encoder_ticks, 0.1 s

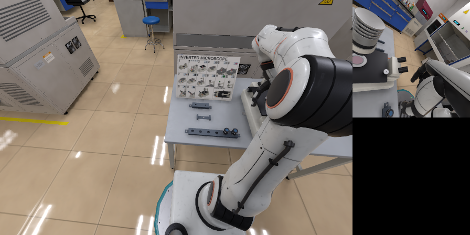R joints 15 12 95 -71 120 71, 456 -225 962, -15 11 -98, -62 -79 1, 46, tips 21 21 177, 21 115 178, 8 62 105, -14 58 93, -30 56 85. Torso joints 377. Base. Camera 14 162 1435, 59 5 -80, 9 -100 0
2220,2187,3125,1236,3415,2857,46,21,21,177,21,115,178,8,62,105,-14,58,93,-30,56,85,377,0,0,2048

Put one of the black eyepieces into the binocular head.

2193,2186,3214,1330,3344,3106,33,21,30,177,21,103,178,8,62,105,-14,58,93,-30,56,85,377,0,0,2048
